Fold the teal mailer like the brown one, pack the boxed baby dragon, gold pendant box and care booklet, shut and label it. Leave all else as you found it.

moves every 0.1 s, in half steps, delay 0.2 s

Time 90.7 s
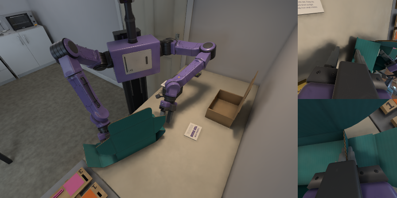C543 R444677337529582451414500449008e399562399 L510667374480580443425450457050e582598456

L449470469489494498504
L449476469497498497500
L450486471503500495500
L462494478503500495500
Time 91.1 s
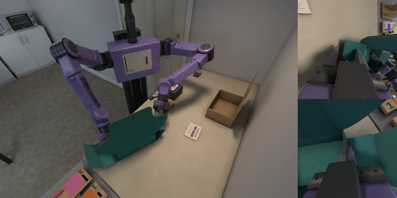C543 R444677337530582451414500448007e399562399 L502662369485574434426447458054e576597449

hold
L492500494
Le500506500
hold
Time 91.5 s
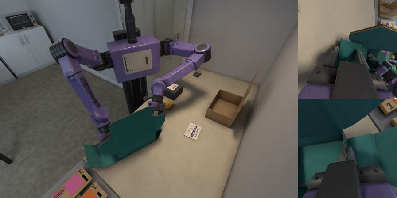C543 R444677337530582451414500448007e399562399 L496660366487575435425450457054e571595445

hold
hold
L485504487507500488500
L471508480513500476493
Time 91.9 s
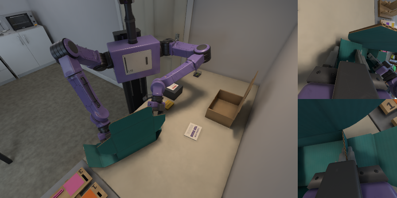C543 R444677337530582451415500448007e399562400 L496660366487575435425450457054e571596445

L464514478519500467500
L470522485522500462494e412484449
L482528492523500460500
L491536498523500460490
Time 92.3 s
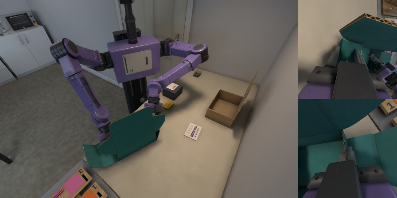C543 R444677337530582451414500448007e399562400 L492661363497580440420462454043e560592438

L498538500524500461500
L504540501520500464490
L507540503519500469500
L511540504516500472493
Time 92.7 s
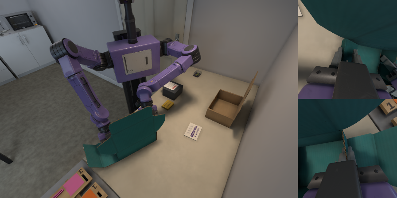C543 R444677337530582451415500448007e399562399 L491667363516586451414487450026e547591432

L519540504513500478495e471520488
L525546500510500483490e484526492
L524544498508500490500
L518536498
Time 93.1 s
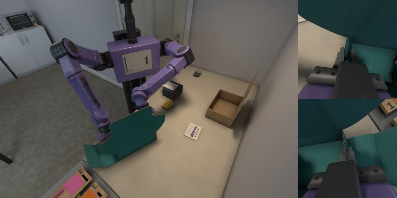C543 R444677337530582451415500448007e399562399 L492671364528586458413504450022e541593430

L513532495
L509528496
L508530498
L508536498501500498509
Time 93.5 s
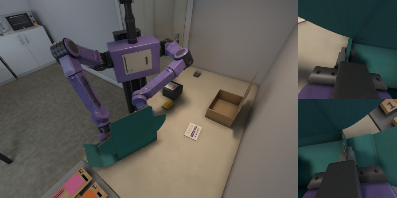C543 R444677337530582451415500448007e400562399 L494675364530586460413507450016e541595430

L508538498
L507538496
L507534496
hold
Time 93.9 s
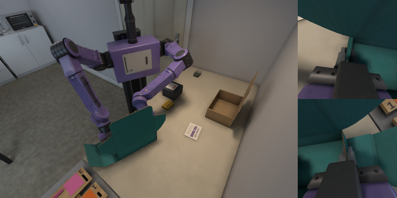C543 R444677337530582451415500448007e400562399 L494677364530587461414508450017e540596430

L507530494497500497507
hold
hold
hold
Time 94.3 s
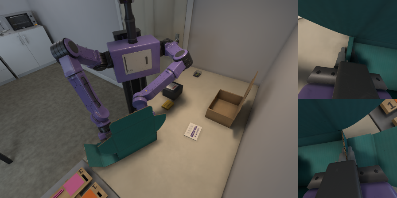C543 R444677337530582451415500448007e399562399 L494678364530588462414508450017e540597429

hold
hold
R501506496500500498517
hold
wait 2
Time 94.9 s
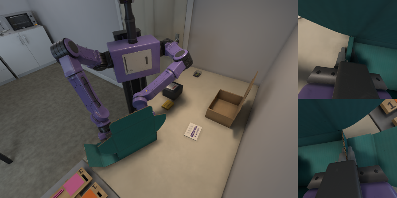C543 R444677337530582451415500448024e399562399 L494678364529588463414507450017e540597430

R501486496 L508522492495502495492
R500450498 L508516492
R497418503505500503503 L506512492
R491406512516502508500 L507512494496502493504
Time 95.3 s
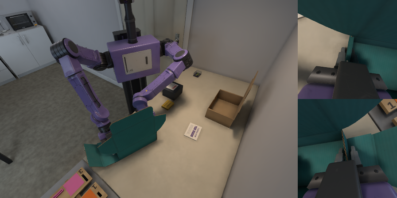C543 R444677337530582451415500448024e399561401 L494678364529588462414507450016e541596430

R487408522526504514503
R482412527533504519500e613428586
R481426523529504518500e600450573 L507512494e498508499
R489452515519504512500e567472548
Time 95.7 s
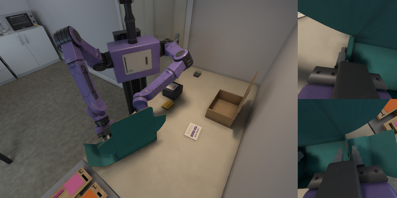C543 R442662340526587458414501449030e410548413 L494678364529588462414507450016e540596430

R495478505
hold
hold
hold
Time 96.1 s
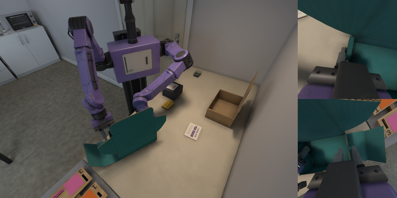C543 R440654343519592467413500450030e418544419 L494678364529588462414507450016e541597430

hold
hold
R501500498
R502500500
hold
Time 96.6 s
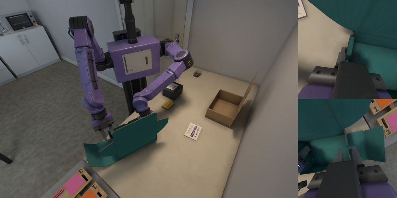C543 R440654343519592467413500450030e418544419 L494678364529588462414507450016e541597430

hold
hold
R511528477495500497497
R522554456488502495492
R528580444488502493500
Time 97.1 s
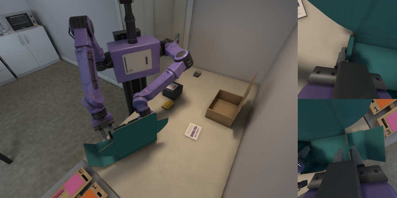C543 R440654343519592467413500450030e418545419 L494678364529588462414507450016e541597430

R528586444490502494500
R518566463
R509538479
hold
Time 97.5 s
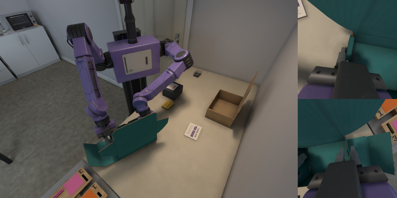C543 R445665335522590462413500451022e417553407 L494678364529588462414507450016e541597430

R501506496498500500478
hold
R501502498500500500500
hold
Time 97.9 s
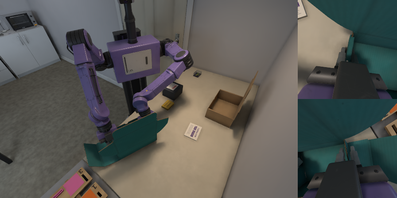C543 R445668334522589461413500451006e417555406 L494678364529588462414507450016e541597430

L507510496496500493510
R498504500498500499500 L507508496496502493503
R497506503 L505504497
R495510505496500499500 L505504497
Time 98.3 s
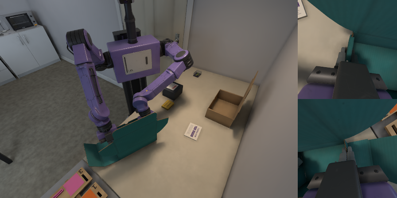C543 R445668334522589461413500451005e416554406 L494677364529588462414507450026e541597430

R493512506 L503502497
hold
hold
hold
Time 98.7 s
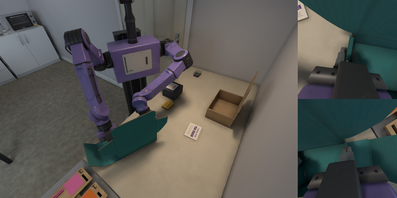C543 R445668335524588458413500450002e413554406 L494677364530587462413509451019e540596430

L503504497498502499490
hold
hold
hold
